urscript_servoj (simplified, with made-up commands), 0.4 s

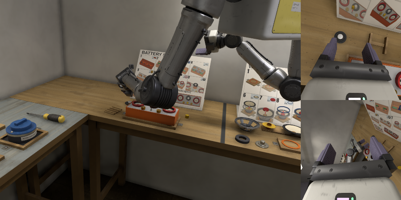R joints -8 11 -23 137 12 -47 -124, 410 -71 362, 83 51 -21, 12 -54 -83, 94. L joints 9 14 -12 80 52 -50 129, 543 188 94, 54 -54 -65, -71 -70 0, 70. Torso joints 550. Base. Camera -474 742 519, 78 -50 -37, -52 -85 7
right: servoj([-0.1453, 0.1944, -0.3977, 2.3935, 0.2079, -0.8204, -2.1721])
right: rq_move(0)
left: servoj([0.1612, 0.2518, -0.2031, 1.4043, 0.9074, -0.8709, 2.2516])
left: rq_move(64)
set_torso([0.550])
set_base([0.000, 0.000, 0.0000])

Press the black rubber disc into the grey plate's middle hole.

right: servoj([-0.1475, 0.1955, -0.3979, 2.3941, 0.2086, -0.8193, -2.1723])
left: servoj([0.4394, 0.2108, -0.2599, 0.9286, 1.1925, -0.9309, 1.7951])
set_base([0.000, 0.000, 0.0001])
